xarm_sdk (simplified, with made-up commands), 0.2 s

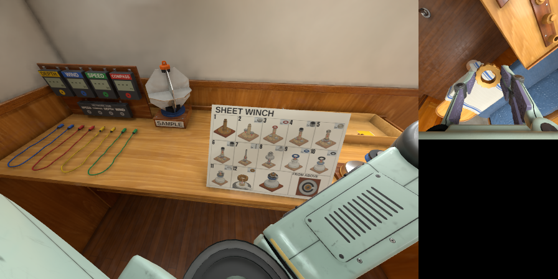R 546 -577 1100, 11 -20 -97, 91 -37 18, 50. Base. Camera 231 35 1339, 67 31 -67, 42 -91 0
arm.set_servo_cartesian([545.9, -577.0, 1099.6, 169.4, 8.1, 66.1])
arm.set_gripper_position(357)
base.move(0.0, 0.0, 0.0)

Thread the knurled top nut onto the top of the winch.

arm.set_servo_cartesian([576.8, -541.5, 1081.6, 171.2, 7.1, 69.9])
arm.set_gripper_position(279)
base.move(0.1, 0.0, 0.0)
